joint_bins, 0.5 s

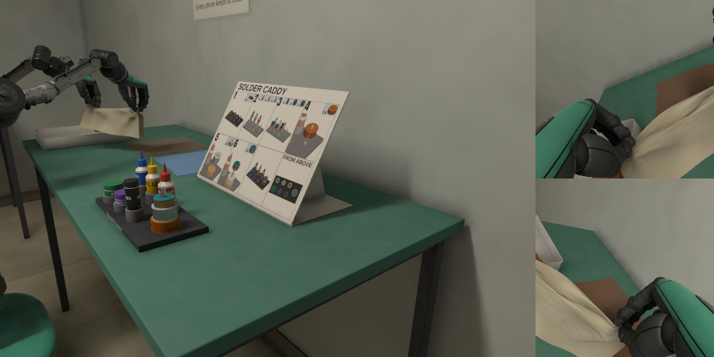R joints 32 22 -23 93 40 -62 -5, 585 -108 162, 17 17 -97, 85 48 23, 0, tips 11 45 121, 23 53 126, 5 59 128, -13 47 121, -27 49 109. L joints 28 16 -45 111 -13 -92 64, 503 60 163, 24 -2 -97, -91 -34 -22, 0, tips 16 -52 119, 21 -57 126, 5 -54 124, -13 -51 121, -27 -52 109. Torso joints 348. Base. Camera 69 -1418 334, 62 72 -30, 76 -65 0

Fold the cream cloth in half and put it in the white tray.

177 108 120 46 185 130 43 0 128 128 128 128 128 128 128 128 128 128 128 128 128 128 128 139 102 123 100 97 103 154 0 128 128 128 128 128 128 128 128 128 128 128 128 128 128 128 128 128 128 128
